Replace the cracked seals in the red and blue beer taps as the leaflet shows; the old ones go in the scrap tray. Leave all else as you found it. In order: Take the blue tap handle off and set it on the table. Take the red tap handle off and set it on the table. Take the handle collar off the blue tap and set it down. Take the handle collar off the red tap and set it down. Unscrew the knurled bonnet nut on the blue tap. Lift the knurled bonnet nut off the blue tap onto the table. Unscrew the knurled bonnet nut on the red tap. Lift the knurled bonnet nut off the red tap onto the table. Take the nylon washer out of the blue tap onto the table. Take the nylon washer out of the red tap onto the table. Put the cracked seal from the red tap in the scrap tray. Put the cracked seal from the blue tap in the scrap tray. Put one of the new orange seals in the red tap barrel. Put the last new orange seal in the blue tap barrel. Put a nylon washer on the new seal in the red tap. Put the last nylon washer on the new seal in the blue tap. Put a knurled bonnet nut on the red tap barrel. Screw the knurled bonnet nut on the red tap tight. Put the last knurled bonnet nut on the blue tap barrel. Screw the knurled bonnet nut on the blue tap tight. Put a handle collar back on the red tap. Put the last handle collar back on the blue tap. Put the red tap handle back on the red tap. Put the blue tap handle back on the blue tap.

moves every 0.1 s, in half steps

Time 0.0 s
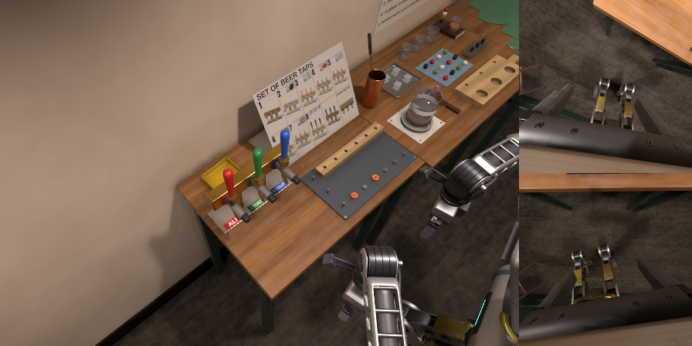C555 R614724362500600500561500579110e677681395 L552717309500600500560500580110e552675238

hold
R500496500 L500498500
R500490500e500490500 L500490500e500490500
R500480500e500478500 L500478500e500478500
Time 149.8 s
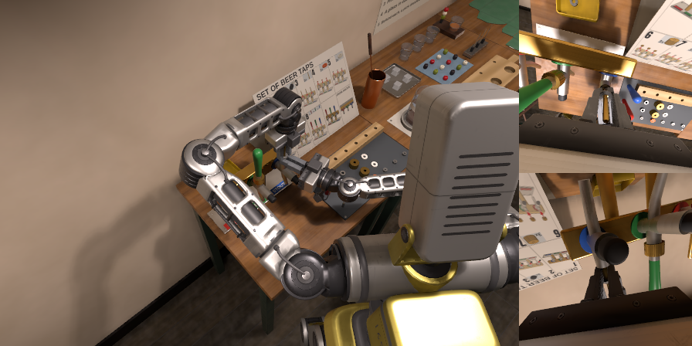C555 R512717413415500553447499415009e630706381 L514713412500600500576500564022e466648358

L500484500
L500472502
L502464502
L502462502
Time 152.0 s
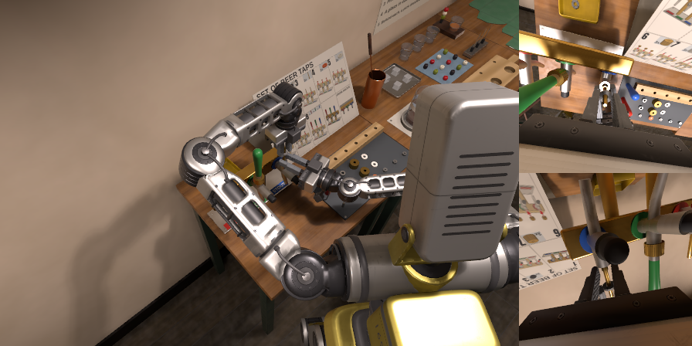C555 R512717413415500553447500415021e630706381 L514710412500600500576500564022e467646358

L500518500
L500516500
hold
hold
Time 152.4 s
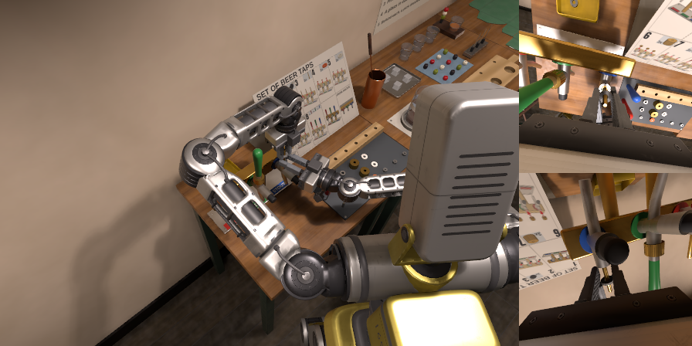C555 R512717413415500553447500415021e630706381 L514712412500600500576500564022e467648358

hold
R500500500500500500478
hold
hold
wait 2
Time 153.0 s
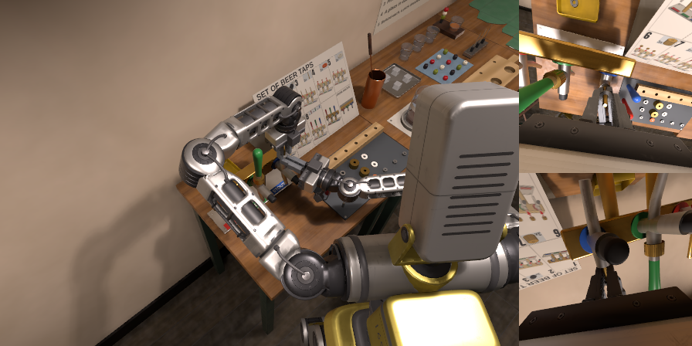C555 R512717413415500553447500415006e630706381 L514712412500600500576500564022e467648358

hold
L500494500
L500482500
L500468500
L500458500
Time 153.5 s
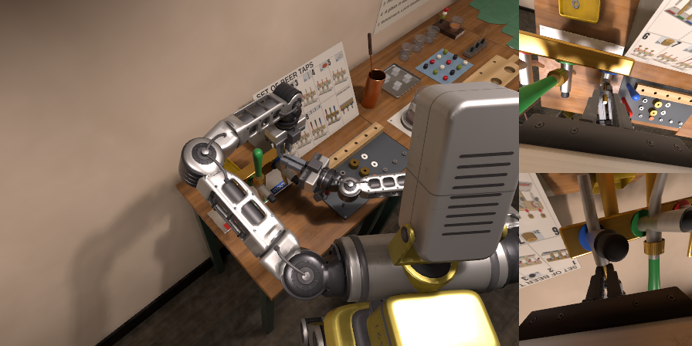C555 R512716413415499553447500415006e630706381 L514708412500600500576500564022e467647358

L500456500
L500456502
L489464504
L470478511502500500500
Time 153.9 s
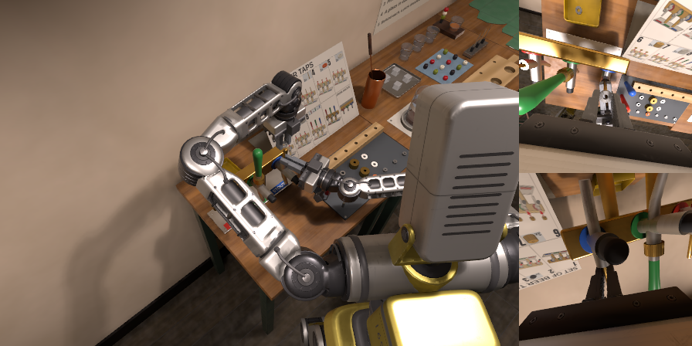C555 R512717413415500553447500415006e630706381 L512700413500600500576500564022e467644357

L442492518504500501500
L414500526506500501500e474510475
L400510529506500499500e470516473
L398522529508500499500e470524475
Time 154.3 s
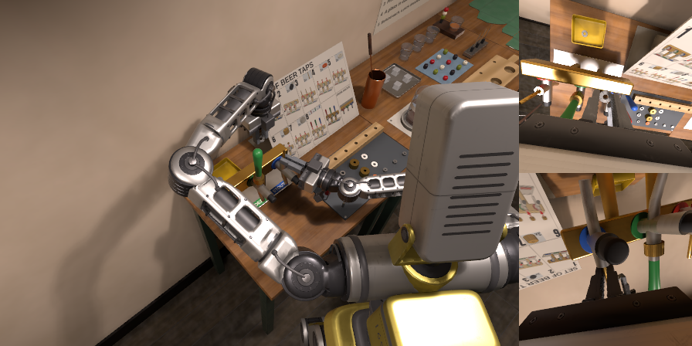C555 R512717413415500553447500415006e630706381 L496700418501600504576497564022e462646352

L402538526508500501500e475528481
L406548524508500501500e478528484
L413558522508500499500
L418568518508500499500
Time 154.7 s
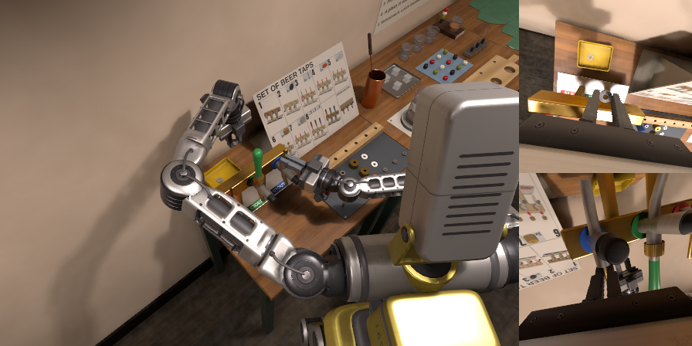C555 R512717413415500553447500415006e630706381 L474712424501599510576492564022e457653348

L424578517508500499500
L433582515508500499500
L441588512
L447592511
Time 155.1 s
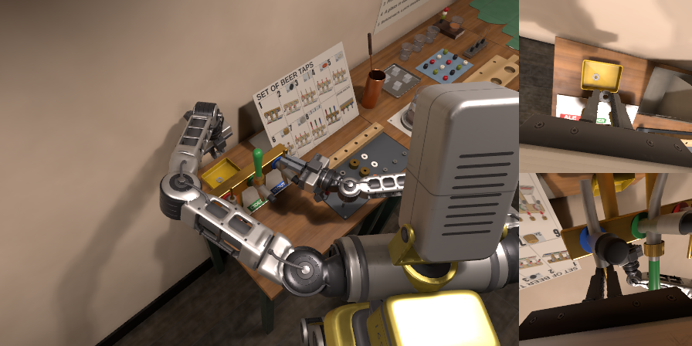C555 R512717413415500553447500415006e630706381 L461728426502599514576489564022e454661348

L457596513
L467598513
L480588511e516536525
L490566508e517524521
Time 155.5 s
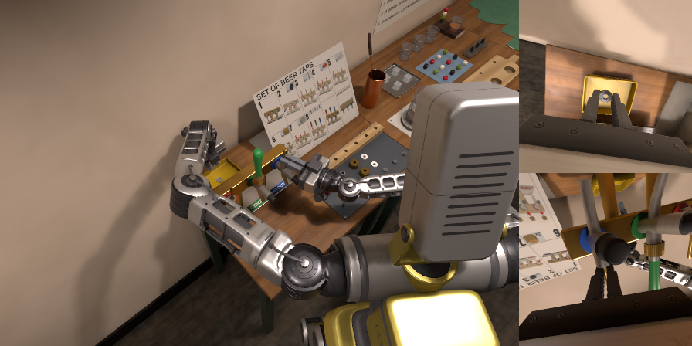C555 R512717413415500553447500415006e630706381 L454750429502599514576489564022e457670353

L497538506
L500516502
L500504500
hold
hold
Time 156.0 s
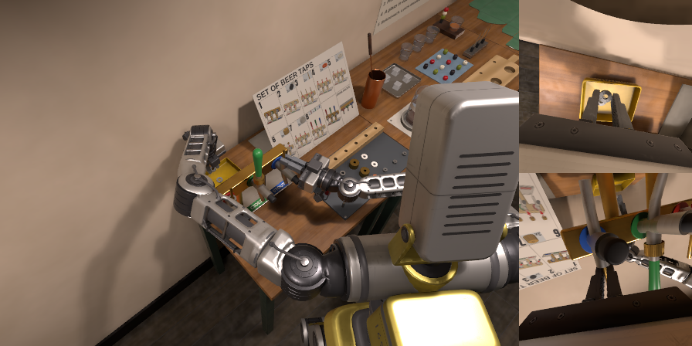C555 R512717413415500553447500415006e630706381 L453754430501599515576489564022e459673355

L500512500
L500526502
L500536502
L500534500
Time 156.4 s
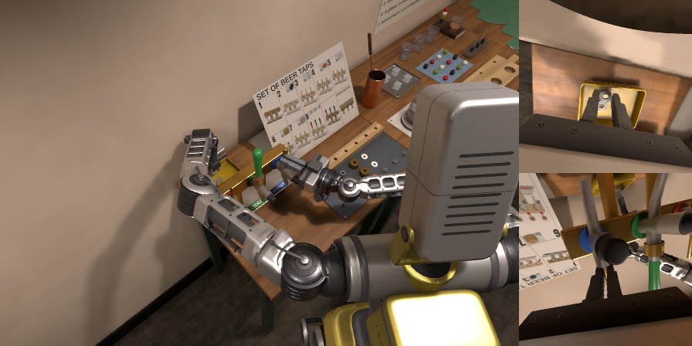C555 R512717413415500553447500415006e630706381 L453758430502599514577490563022e460675356

L498526500
L498518502
hold
L502502500
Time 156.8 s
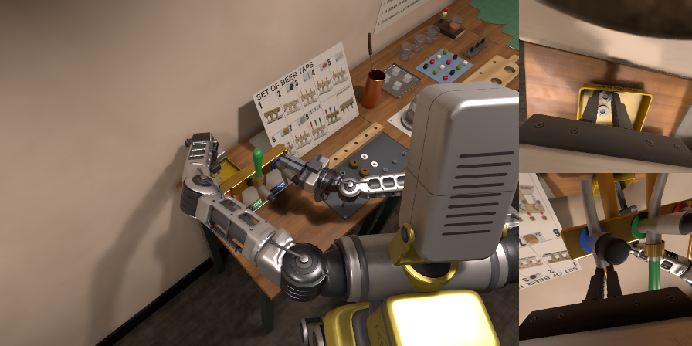C555 R512717413415500553447500415006e630706381 L453762430502599515577489563022e461678357

hold
hold
R500500500500500500519 L498500500500500500512
hold
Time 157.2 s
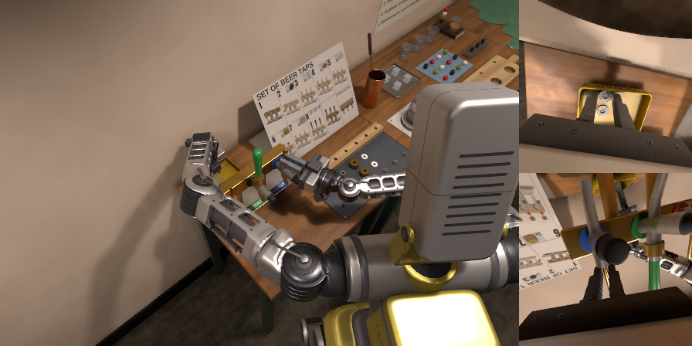C555 R512717413415500553447500415024e630706381 L453762430501599515577489563034e461678357

hold
hold
L500498498
L500486498
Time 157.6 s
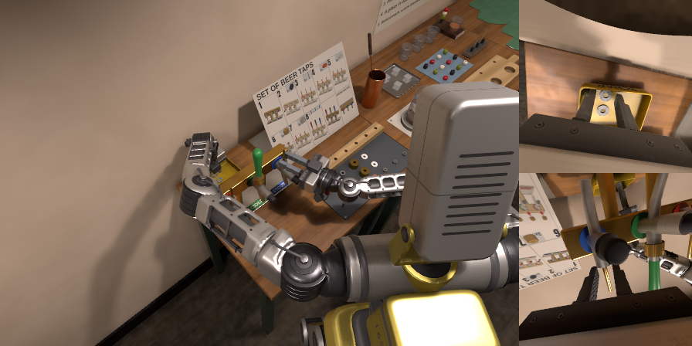C555 R512717413415500553447500415025e630706381 L453762430501599515577489564034e461678357

R502500498 L501470496
R516500489 L501448492
R534500479 L502430488
R541498477502498498500 L513418486
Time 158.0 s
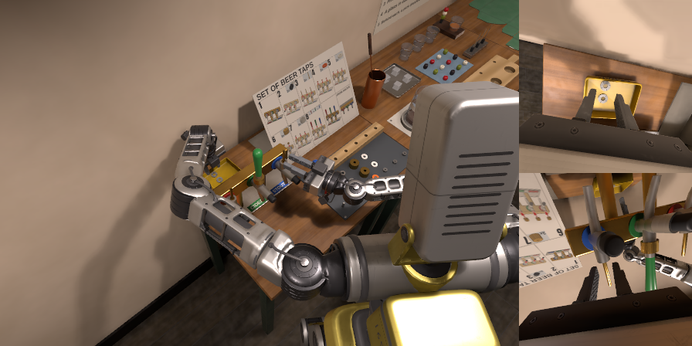C555 R517717410415500553447500415025e634706381 L454750428501599515576489564034e457672353

R538496478507494497500 L523412484
R529492487515488493500 L532408481
R519488495522482488500 L538408478500502500500
R514486498527480484500 L543408477498510502500e490460474
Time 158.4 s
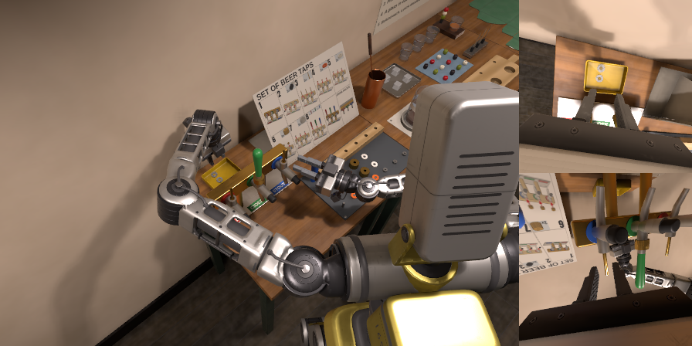C555 R523715408410500544456515411025e642702381 L461730423501599515577490562034e453663345

R516490499527480482500 L545408475495520503500e497460483
R518492499527480482500 L547408476493528503500e500464488
R521492497527480482500 L547410476493532503500e503466492
R523496498528480480500 L547410476491532503500
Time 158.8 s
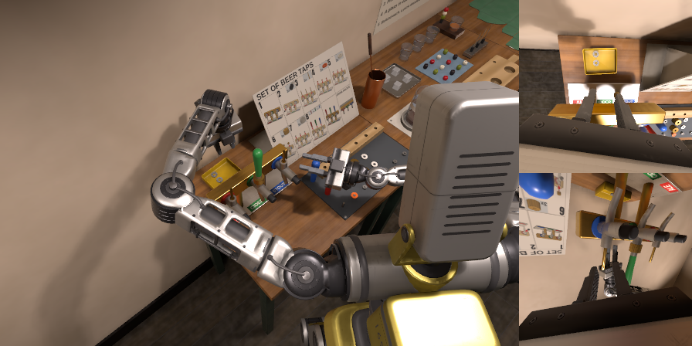C555 R527713407405505531473538412025e648695383 L471710418501599511589494545034e452655342

R525498498528480480500 L547410474491532505500
R529500497526480480500 L549410474491532503500
R531500497526482480500 L547410474491532503500
R533502498526482480500 L545412475491532503500
